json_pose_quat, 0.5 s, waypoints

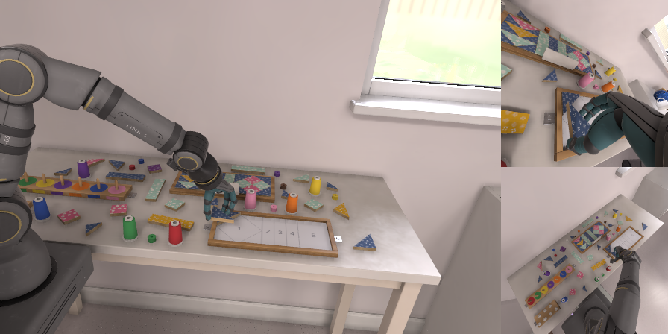R 266 -383 70, -7 8 -99, 71 -69 -11, 40, tips 13 12 105, 20 65 105, 5 65 106. Base. Camera -437 -468 567, 89 1 -46, 5 -100 7
{"arm": {"position": [0.266, -0.383, 0.070], "rotation": [0.051, -0.919, -0.390, 0.016], "gripper": 0.040, "thumb": [0.013, 0.012, 0.105], "index": [0.020, 0.065, 0.105], "middle": [0.005, 0.065, 0.106]}, "base": [0.000, 0.000, 0.000]}

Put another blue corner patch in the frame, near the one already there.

{"arm": {"position": [0.252, -0.398, 0.038], "rotation": [0.050, -0.924, -0.378, 0.018], "gripper": 0.037, "thumb": [0.013, 0.014, 0.105], "index": [0.019, 0.064, 0.105], "middle": [0.005, 0.064, 0.105]}}
